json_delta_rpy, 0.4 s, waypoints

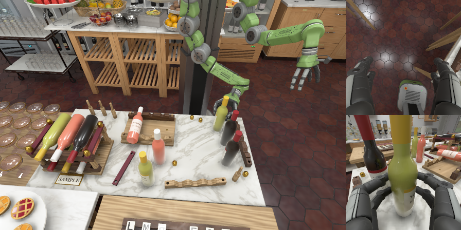R 464 -165 114, 50 -83 -24, -86 -51 0, 50, tips 19 -34 146, 18 33 146, -18 33 146, -18 -34 146. L 551 245 267, 40 4 -92, 13 -99 1, 126, tips 18 74 147, 18 -74 147, -18 -74 147, -18 74 147. Base. Camera 976 -662 809, -64 26 -73, 37 93 0

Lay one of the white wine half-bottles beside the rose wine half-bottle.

{"right": {"position": {"x": -0.2, "y": 0.1, "z": 5.6}, "rotation": {"roll": 0.3, "pitch": 0.3, "yaw": 0.1}, "grip": 0.28, "thumb": {"thumb_x": 0.0, "thumb_y": 38.8, "thumb_z": -16.5}, "index": {"index_x": 0.0, "index_y": -52.5, "index_z": -27.4}, "middle": {"middle_x": 0.0, "middle_y": -52.7, "middle_z": -28.1}, "ring": {"ring_x": 0.0, "ring_y": 53.8, "ring_z": -28.6}}, "left": {"position": {"x": 0.8, "y": -0.2, "z": -1.0}, "rotation": {"roll": 0.1, "pitch": 0.6, "yaw": -0.3}}, "base": {"forward": 0.1, "left": 0.0, "turn_left": 0.0}}
